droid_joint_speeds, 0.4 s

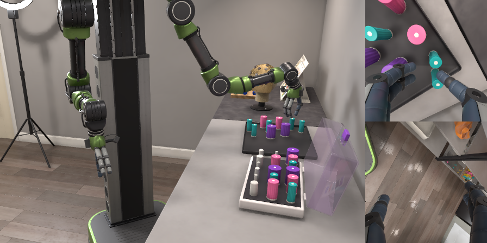R joints 0 -27 125 0 -108 0, 335 -218 33, 49 0 -87, 87 0 49, 126, tips 0 -75 146, 12 74 147, -12 74 147. L joints 71 23 82 -19 -70 -151, 242 781 99, 0 -1 -100, -16 99 -1, 36, tips 0 27 145, 12 -26 147, -12 -26 147. Torso joints 622. Base. Camera 1506 -439 636, -85 40 -33, 43 90 0

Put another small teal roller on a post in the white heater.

[0.00, 0.00, 0.00, 0.00, 0.00, 0.00, 0.00, 0.000, 0.000, 0.000, 0.000, 0.000, 0.000, 0.000, 0.000, 0.000, 0.03, 0.02, -0.06, 0.01, 0.05, -0.01, 0.72, 0.000, 0.000, 0.000, 0.000, 0.000, 0.000, 0.000, 0.000, 0.000, 0.000, 0.000, 0.000, 0.000]
